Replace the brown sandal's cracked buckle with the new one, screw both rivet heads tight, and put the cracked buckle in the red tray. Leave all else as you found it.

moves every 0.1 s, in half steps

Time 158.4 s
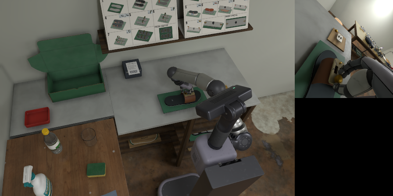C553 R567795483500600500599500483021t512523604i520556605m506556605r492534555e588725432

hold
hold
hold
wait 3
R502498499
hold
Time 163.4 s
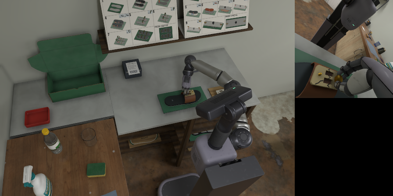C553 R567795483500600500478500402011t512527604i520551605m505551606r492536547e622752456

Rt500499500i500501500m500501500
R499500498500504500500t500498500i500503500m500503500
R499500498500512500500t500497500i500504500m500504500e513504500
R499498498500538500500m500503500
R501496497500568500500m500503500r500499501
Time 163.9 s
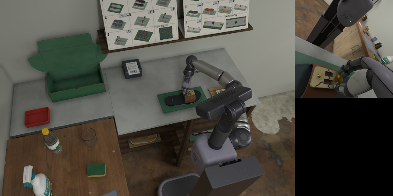C553 R567795483500600500465500406019t512524604i521556605m505555606r492536547e625752456

R501496497502600499500t501498500r500499504e597490483
R503496496502622499500
R500496496501634502500i499501500r500499505
R500496496499638503500r500499505
R497496495499640503500e587456446
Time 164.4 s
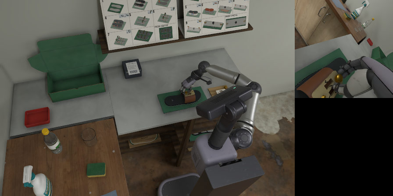C553 R568795483502600500404502472021t512523604i520557605m505557606r492534554e646747450

R497496495499638503500
R496496496502628504500r500500501
R495496494502618504500e484384436
R495496494501612502500e438364430
R496496497501612502500e397356419
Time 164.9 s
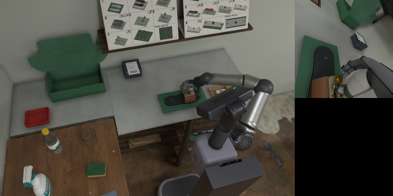C553 R567795482501600500419501559021t512523604i520557605m505557606r492534555e649727438

R499496498501616502500
R502498499501622502500
R500498500501630502500e334428417
R499498503503636501500
R496498502503638501500
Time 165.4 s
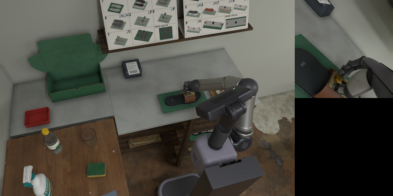C553 R567794483500600500500500600021t512523604i520557605m505557606r492534555e617706420

R496498502503640501500e377514485
R496500497500640500500
R496500497500640500500e419546536
R496502496500638500500e439558557
R496502497500638500500
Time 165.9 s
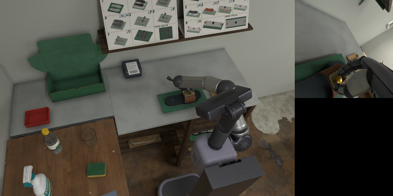C553 R567794483499600501587500550021t512523604i520557605m505557606r492534555e596713422

R499502498499634498500e454570561
R499502498499618498500
R499500498497596499500
R501500497500560500500
R501498497500528500500
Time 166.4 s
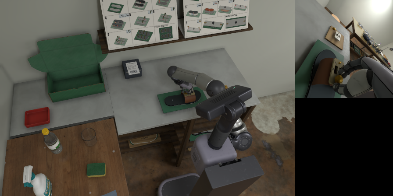C553 R567795483500600500598500479021t512523604i520557605m505557606r492534555e588725433

hold
hold
R499500498
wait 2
Rt500504501i500495500m500494500
hold
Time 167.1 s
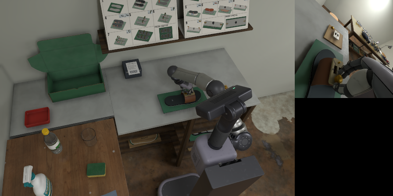C553 R567795483500600500597500478018t512524605i520555606m505554606r492534555e588726433

R501500497500498500500t500504500i500494500m500494499
Ri500498499m500498499
R499498498500496500500t501506498i500497499m500497498r500500499
R497498499500490500500t501511496i499496498m500496497r500500497
R499498498500468500500m500495498
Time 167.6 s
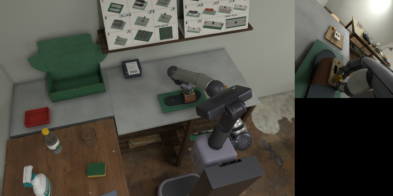C553 R567795483500600500598500482011t513528604i520552605m505551605r492534553e588725433

R500498500500440500500t501510497i499494498m500494498
R502496499500406500500r500500498e528450462
R501496497500382500500m500495498r500500498
R501498497500368500500r500500498e563434455
R501498497500362500500
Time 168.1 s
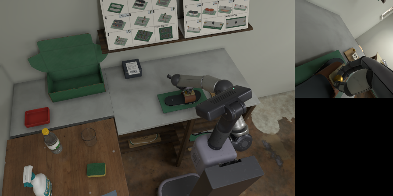C553 R567795483500600500583500555011t513527604i520551605m505550605r492534550e594715425

R499498498500360500500i499495499r500500498e591448473
R499498498501360502500
R499498498501362502500e614474497
R500498496500362500500t500510497r500501498
R498498496500366500500e637514533
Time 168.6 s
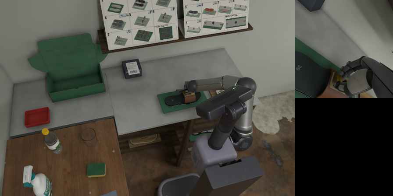C553 R567795483500600500494500600011t513527604i520552605m505550605r492534548e616707422

R498498496500370500500
R499498498501378502500e656580567
R499500498501384502500m500496499r500501499
R500498500501390502500t500507498i500496499m500497499
R501498502502390499500t500506498i500497499
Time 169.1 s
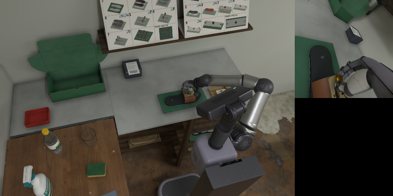C553 R567795482500600499419501559011t512527604i520552605m505551605r492536547e647724435

R501498502502388499500m500497499r500501500
R501500502500380500500
R501500502501372502500t501508498i499496499
R500498500499364503500t501509498m500496499
R497498499501360502500i499494498m500495498e421558557
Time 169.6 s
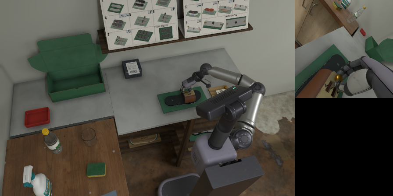C553 R568795483501600500404501471011t513528604i520553606m505551606r492537547e650745448

R496498497501358502500
R496500497500360500500t500508497
R498498496498372501500
R498498496500390500500
R499498498500424500500
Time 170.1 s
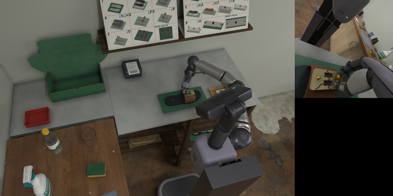C553 R567795483499600500467500406011t513528604i520552605m505551605r492537547e627752456

R501498497
hold
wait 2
Rt500506499i499496499m500497499
Rt500501500i500499500m500499500
R499498498500502500500t500499500i500501500m500501500
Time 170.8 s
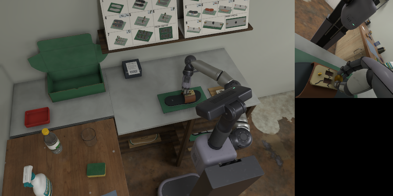C553 R567795483500600500477500403012t513527604i520552605m505551606r492537547e623752456

R499498498500508500500t500498500i500503500m500502500
R499498498500532500500t500497500i500504500m500504500
R501496497500562500500e558498496
R501496497500596500500i500501500
R501496497500618500500t500499500m500502500r500499504
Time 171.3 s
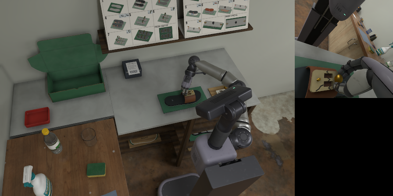C553 R567795483500600500448501414019t512524604i520556605m505555606r492537547e631751456

R501496497500632500500t500498500i500501500r500497505
R500496496501638502500i500501500r500498506e608470453
R499496494501640502500r500499505
R497496495502638504500r500500504
R496496496500630504500
